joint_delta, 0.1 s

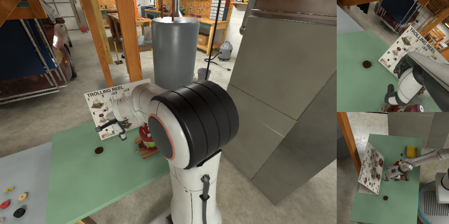R joints 0 3 123 4 18 -18, 614 31 121, 3 -1 -100, 100 9 3, 28, tips 23 32 154, 23 101 156, 9 62 106, -14 57 94, -30 55 84. Torso joints 444. Base. Camera 12 109 722, 64 -43 -63, -56 -83 0

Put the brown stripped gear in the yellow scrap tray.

R496540478715508231499t500500500i500500500m500500500r500501499l500500499 B500500500
